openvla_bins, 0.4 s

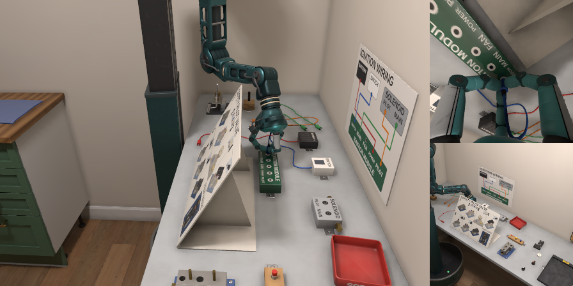R 177 28 1133, 2 85 53, -28 -50 82, 9, tips 0 -9 133, 13 8 136, -13 7 136. Base. Camera 1490, -3 -87 -50

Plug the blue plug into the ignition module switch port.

129 131 129 128 128 128 0 128 133 124 121 124 122 135 124 122 128 128 128
